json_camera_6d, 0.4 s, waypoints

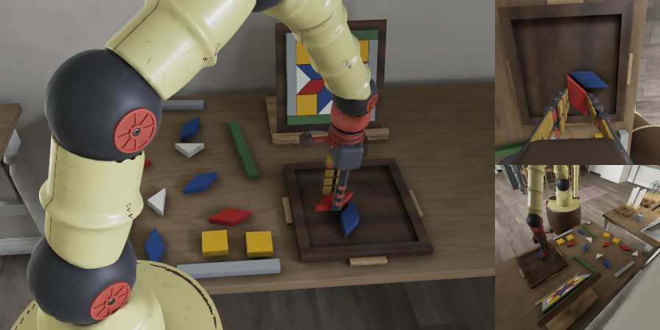R 196 67 1077, 0 72 70, 7 70 -71, 38. Base. Camera 870, 0 -72 -70
{"arm": {"position": [0.196, 0.067, 1.077], "rotation": [0.997, -0.049, 0.057, 0.075, 0.695, -0.715], "gripper": 0.038}, "base": [0.000, 0.000, 0.000]}

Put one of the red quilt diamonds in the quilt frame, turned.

{"arm": {"position": [0.197, 0.083, 1.093], "rotation": [0.997, -0.059, 0.059, 0.083, 0.690, -0.719], "gripper": 0.032}, "base": [0.000, 0.000, 0.000]}
